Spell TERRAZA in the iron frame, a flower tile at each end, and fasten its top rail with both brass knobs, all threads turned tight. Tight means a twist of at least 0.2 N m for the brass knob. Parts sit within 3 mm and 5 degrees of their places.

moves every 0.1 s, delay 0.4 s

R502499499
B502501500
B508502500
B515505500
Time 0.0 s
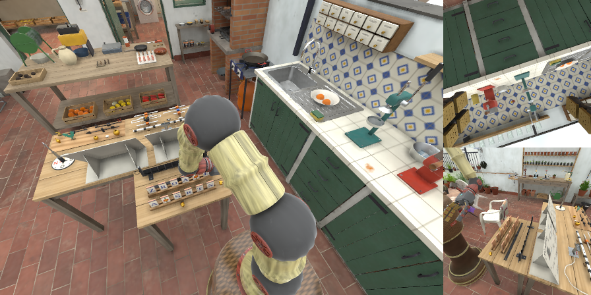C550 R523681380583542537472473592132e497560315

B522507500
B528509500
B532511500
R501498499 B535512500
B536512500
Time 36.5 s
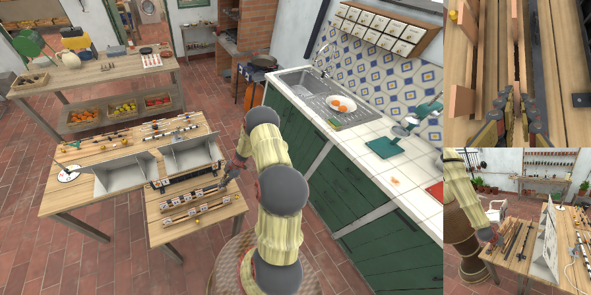C550 R501751389461591486464499593007e531595353

R499464498
R499451499
R497448498
R487449502
R474456504
R460470505
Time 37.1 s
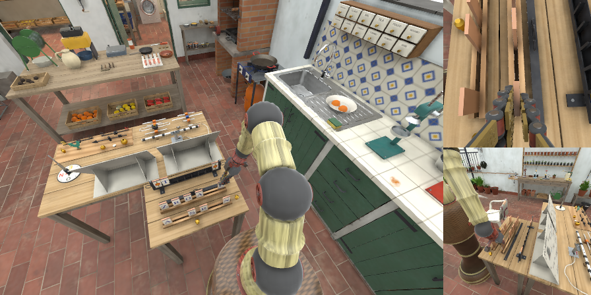C550 R501742389461591487465499594007e531589349

R451485507
R447494507
R448497507
R448498506
R448497507
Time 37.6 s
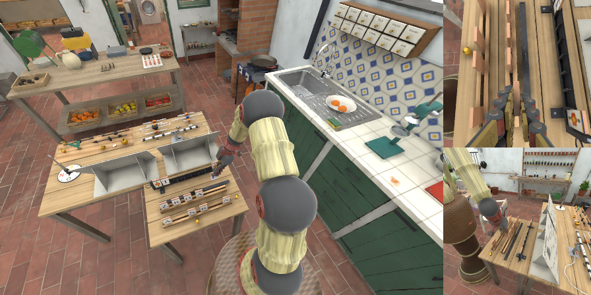C550 R488721391461591486464499593007e525573341

R449498507
R448498507
R448499507
R449499508
R450498508
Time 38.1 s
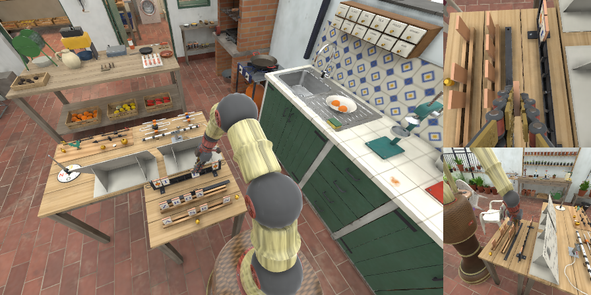C550 R460720395461591486464500593007e511576341

R453499507
R465503505
R479506503
R492506502
R500503500
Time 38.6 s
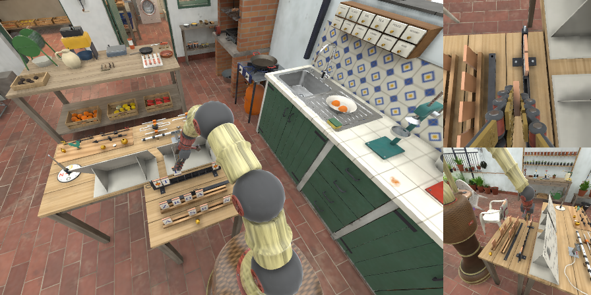C550 R432720399461591485464500593007e496583342

Re496506507
R502499499
hold
R501499500
hold
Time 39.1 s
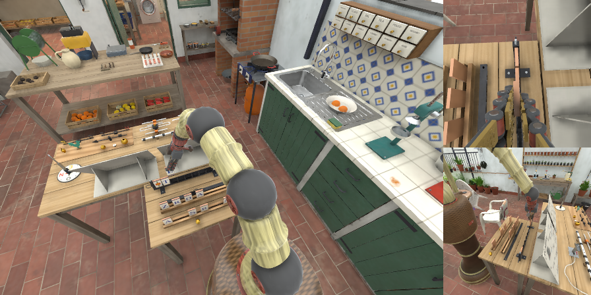C550 R423723400460591486464499593007e490589343

hold
R503497499
R503497500
hold
hold
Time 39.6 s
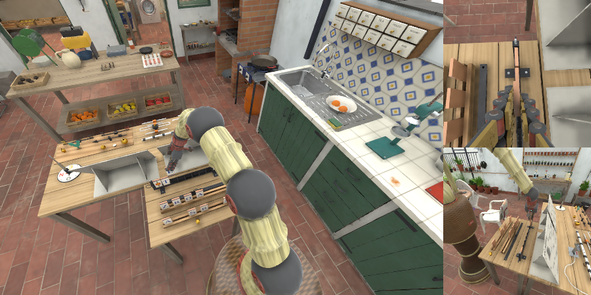C550 R423723401460591486464499593007e490589344

R502498499
hold
R502505499499500500500
R501518499
R501527499
R500526500
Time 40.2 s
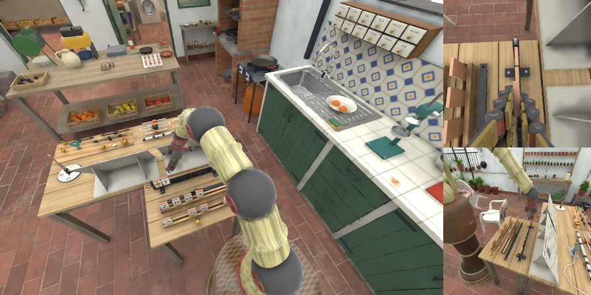C550 R424723401460591486464499593007e490588344

R501520500
R502514499
R502512498
R502515498
R502518499
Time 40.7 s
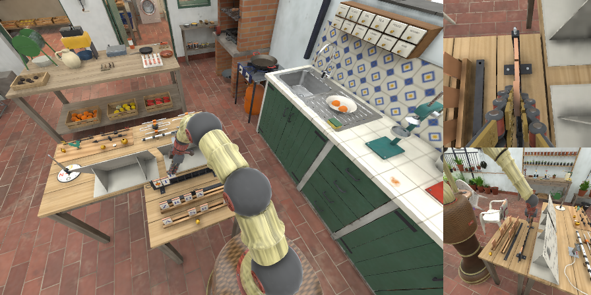C550 R423735401461591484464500593007e489596347

R502520500
R502516500
hold
hold
hold
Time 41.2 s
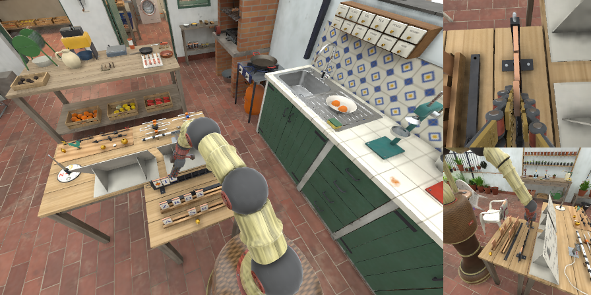C550 R423744401460591485464500593007e487603349

R501499499500500500519
hold
hold
hold
hold
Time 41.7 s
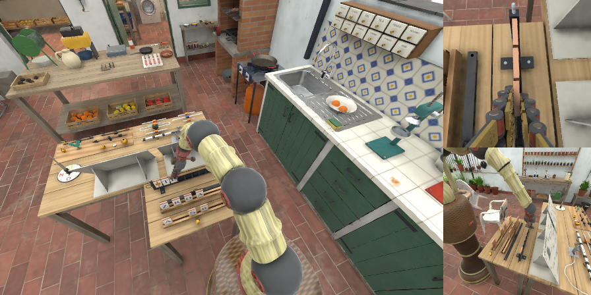C550 R424747401460590485464500593007e487606350

hold
hold
R502497499
hold
hold
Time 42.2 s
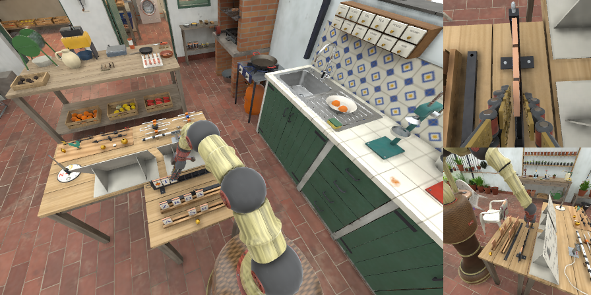C550 R423748401460590485464500593022e487607350

hold
R501494499
R501475499
R502457495
R508458479
R513472460
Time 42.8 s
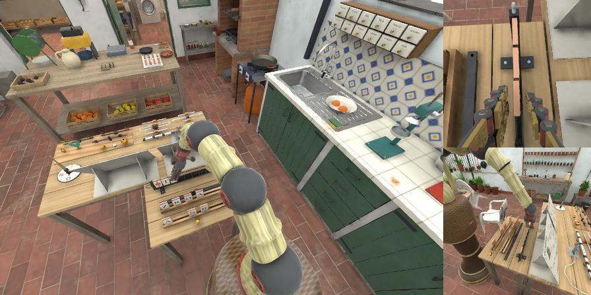C550 R424747401460590485464500593026e487607350

R515487449
R516495447
R517502446
R516504450500500501500
R513512462
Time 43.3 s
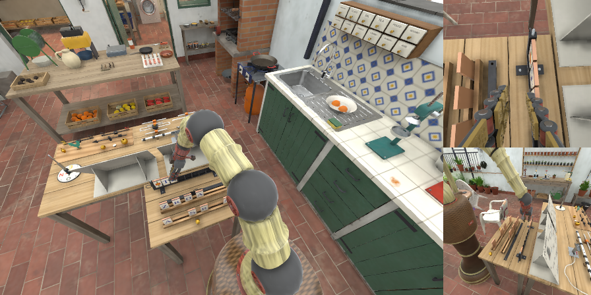C550 R427731389460590486465499594026e490590342

R509517476
R504512489
R501503498
hold
hold
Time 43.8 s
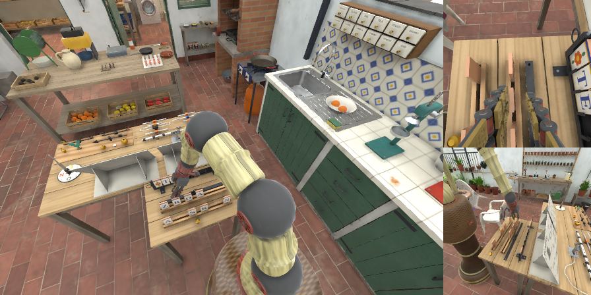C550 R434735366459590486465498594026e492582332

R502498498
hold
R501506499
R501520500
R501529499
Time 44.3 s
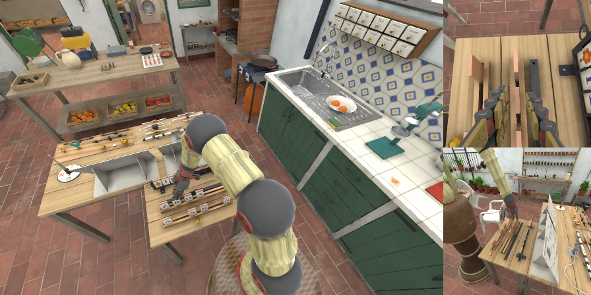C550 R434738364459590486465499594026e491584331

R502528499500500500500
R502518499
R502506499
hold
hold
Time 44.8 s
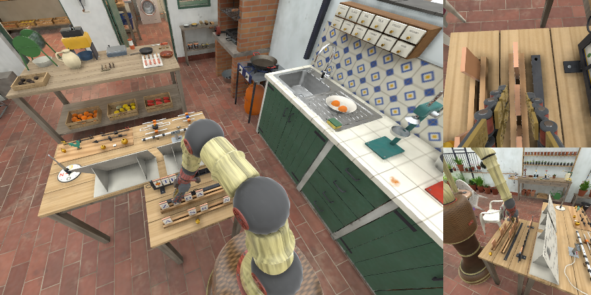C550 R434747364460590485465499594026e490591333

R501498500500500500474
R501499500
hold
hold
hold
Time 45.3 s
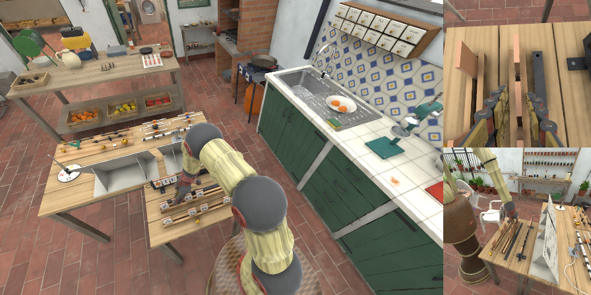C550 R434751364460590486465499594026e489595335

hold
hold
hold
hold
hold
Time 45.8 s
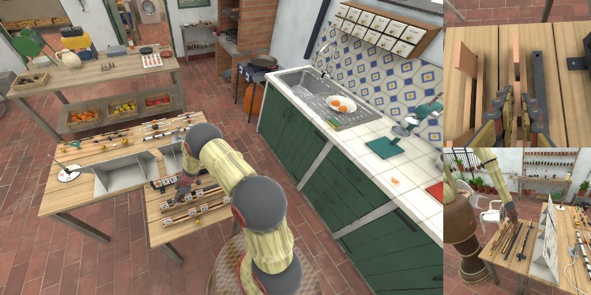C550 R434751364460590486465499594008e489595334

hold
hold
R501482499
R501465500
R501452500
R502449501
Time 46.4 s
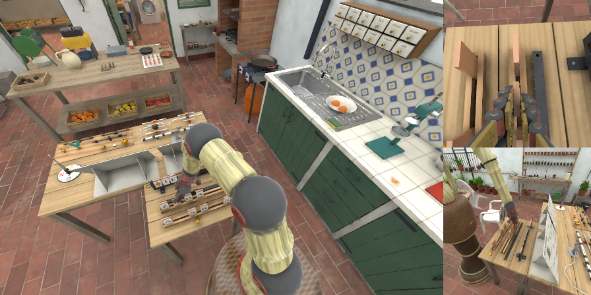C550 R434751364460590486465499594007e489595334

R501450511
R501456522
R501469536
R501482547
R501493551
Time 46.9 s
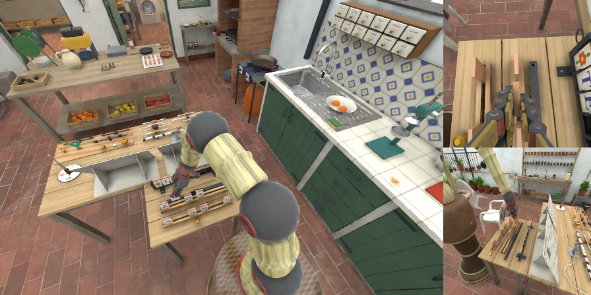C550 R434731365459590486465498594007e493581329

R502497552
R502498549
R502499545
R502503532
R502506519501500500500
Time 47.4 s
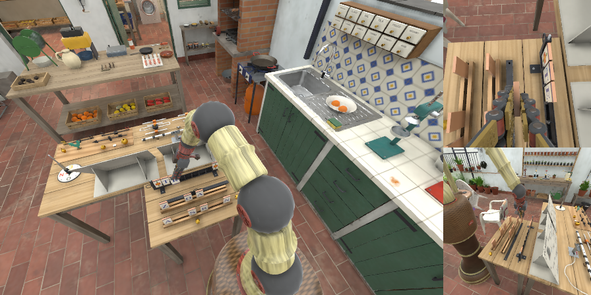C550 R434720387460590485464500593007e496578335

R502505508
R501503502
hold
hold
hold
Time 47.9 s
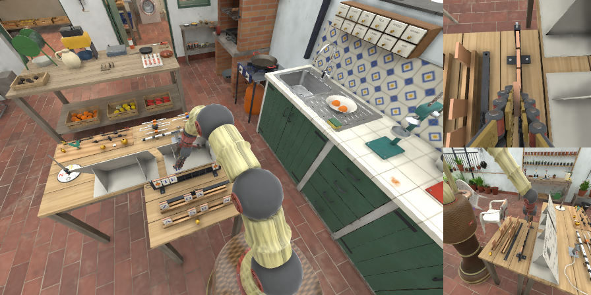C550 R435722404460590485464500593007e497587344

hold
hold
R502511500
R502524500500500501500
R501530499
R501524500
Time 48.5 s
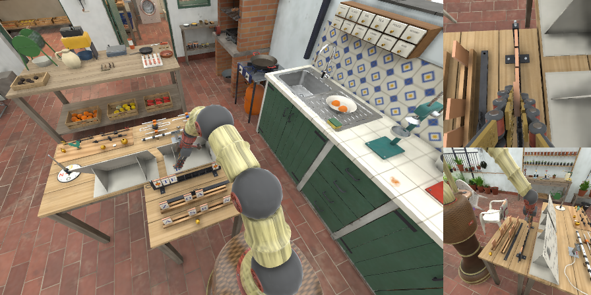C550 R435723405460591485464499593007e496589345

R502517498
R502512498
R501512500
R501517500
R502520499
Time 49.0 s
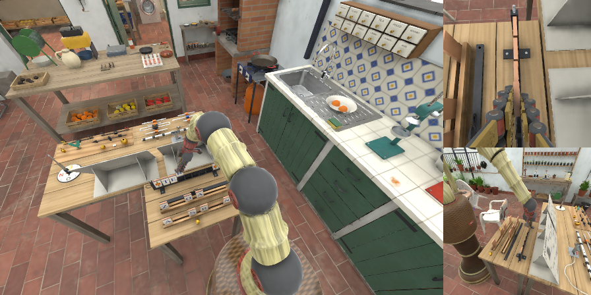C550 R435736405460590485464500593007e495597349

R501519500
R502511499
hold
hold
hold
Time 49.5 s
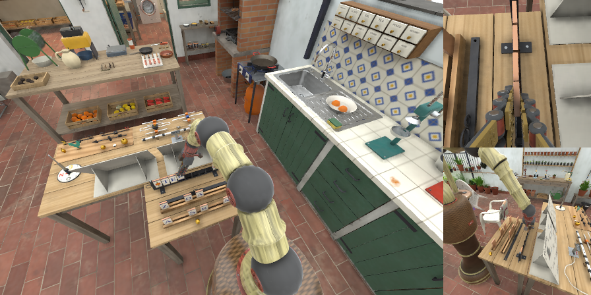C550 R435745405460590485464500593007e494604351

R501499499500500500519
hold
hold
hold
hold
hold
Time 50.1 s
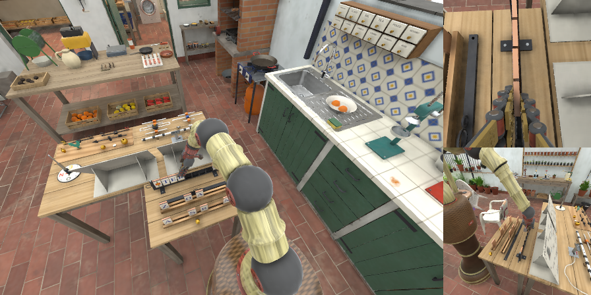C550 R435747405459590485464499593007e494606352

hold
hold
hold
hold
R501478500
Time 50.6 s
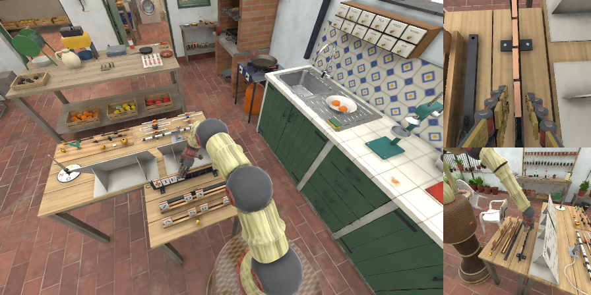C550 R435747405459590485464499593026e494606352

R503459497
R512456487
R523469473500500499500
R529483466
R531494463
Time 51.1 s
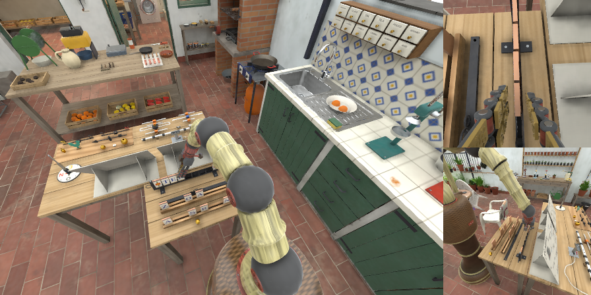C550 R435742405459590486464499593026e494604350

R533500460499500499500
R533499461
R534498461500500499500
R534498459
R533498459500499499500
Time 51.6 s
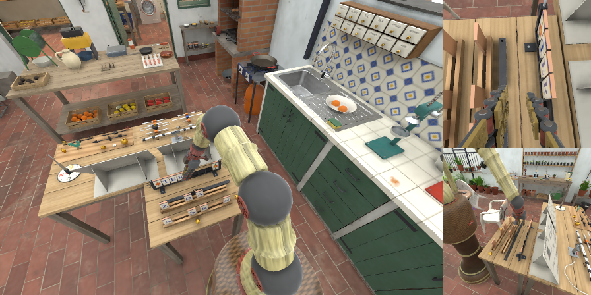C550 R447732390460591487465498594026e501586342

R533500461
R531505462499500498500
R529511465499500498500
R520518476
R511521488
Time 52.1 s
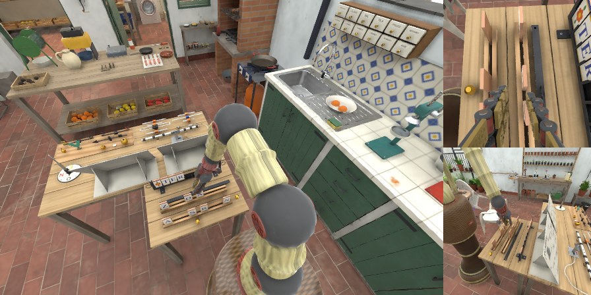C550 R465732369461591487465498594026e509577332

R504514495
hold
hold
hold
hold
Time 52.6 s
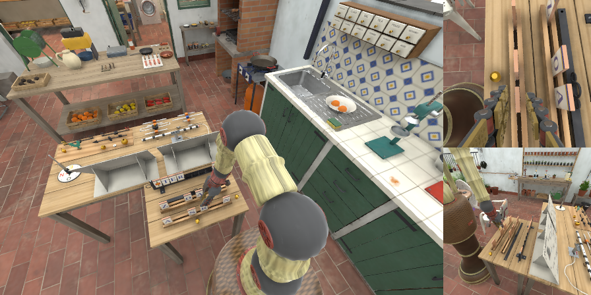C550 R475740356463592487465499594026e514579329

hold
R500500500
hold
hold
hold
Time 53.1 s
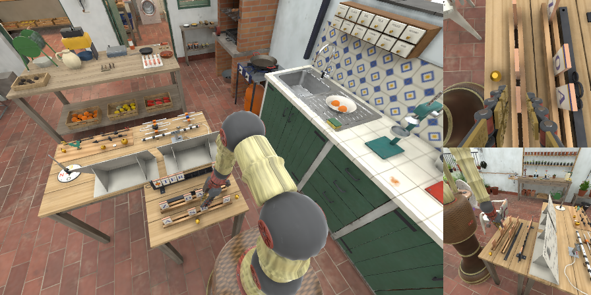C550 R475740356463592487465499594026e514580329

R501513499501500500500
R501527499
R501530499
R501523500
R502512499
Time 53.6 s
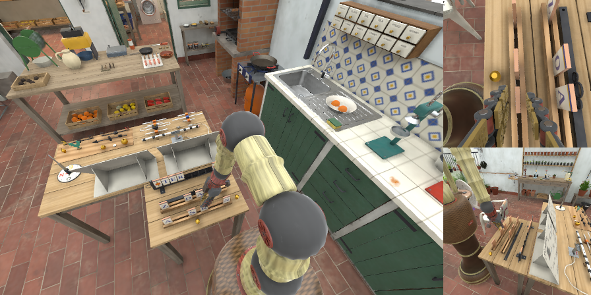C550 R475741356463592487465499594026e514580329

hold
R501498499
R501499499500500500474
hold
hold
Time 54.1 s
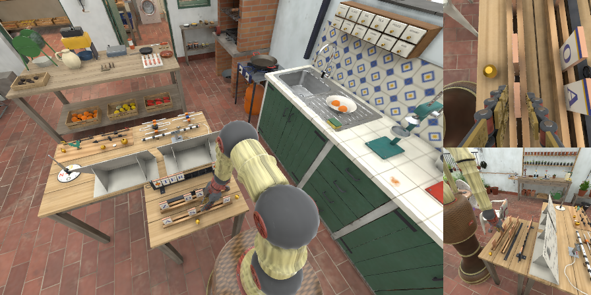C550 R475754356463592487465499594026e512592332

hold
hold
hold
hold
hold
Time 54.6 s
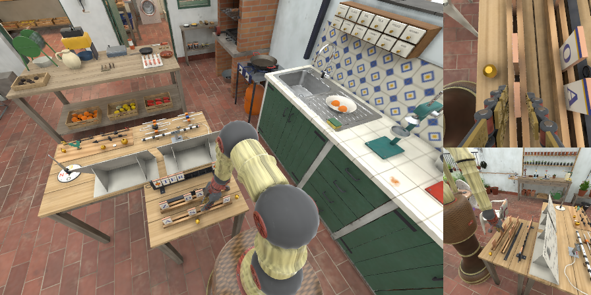C550 R475754356463592487465499594026e512592333

hold
hold
hold
hold
R501482499
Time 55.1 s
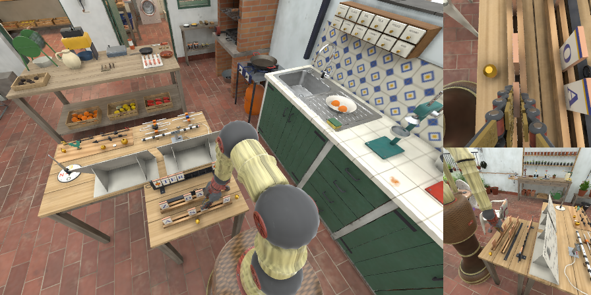C550 R475754356463592487465499594008e512592333

R500465499
R501452499500500500500
R500449500
R497448506
R492452514
R485464527
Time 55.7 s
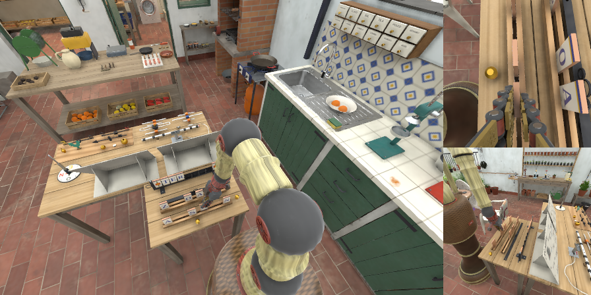C550 R475747356463592488465498594007e513585329

R480477537
R477488543
R476495545
R476498545
R476497544
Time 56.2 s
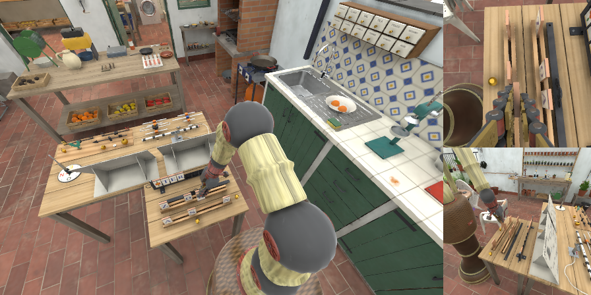C550 R471722363463592488465498594007e514568323

R476497544
R476498544
R477499543
R479500540500500500500
R485503529
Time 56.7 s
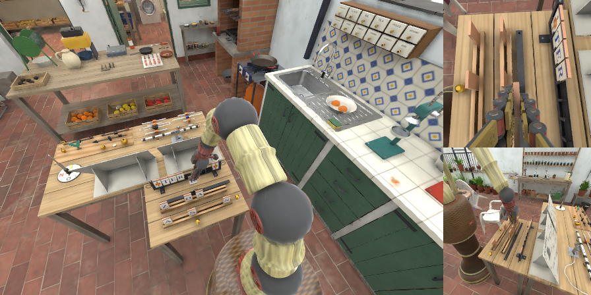C550 R458720386463592486465500593007e509575334

R491506517
R497505506
R500502500
hold
hold
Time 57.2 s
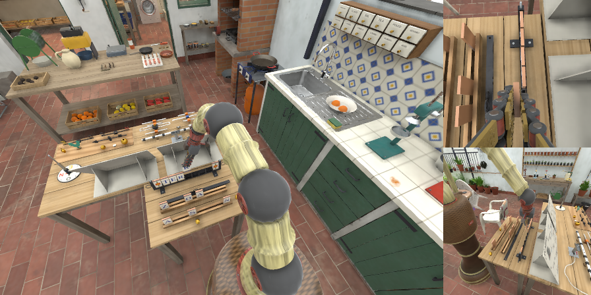C550 R447721407464592485464501593007e502587345

R501499500
Re495494513
hold
Re495493512
hold
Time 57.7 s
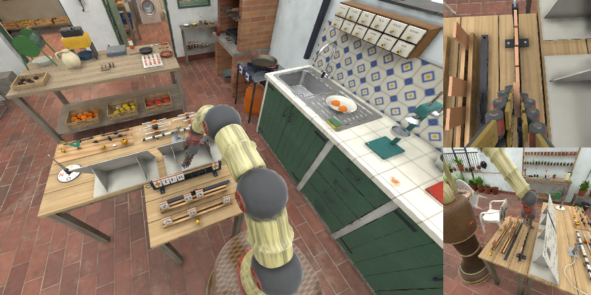C550 R445723409463592486464500593007e501589346

hold
R502511499500500501500
R502524499
R502530499
R502524500
R502518499
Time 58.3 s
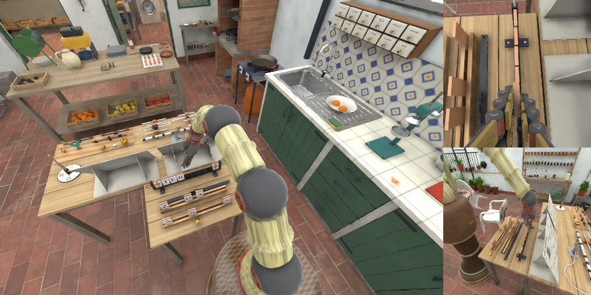C550 R445723409463592486464500593007e501589346

R502512499
R501512498
R501516499
R501520499
R501519499
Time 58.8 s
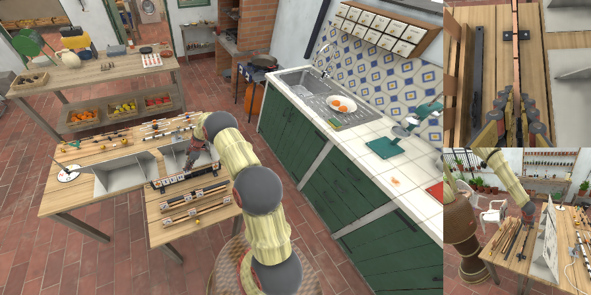C550 R446737409463592486464500593007e500598350

R501511499
R501502499
hold
hold
R501499499500500500519
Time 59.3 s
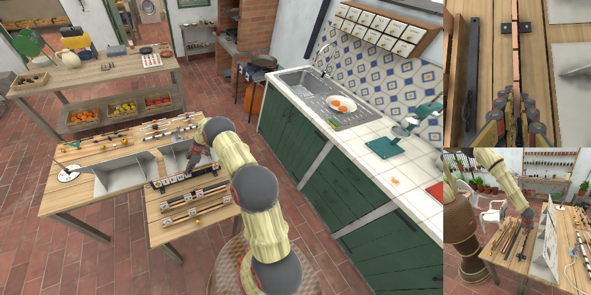C550 R446746409463592486464500593007e499606352

hold
hold
hold
hold
hold
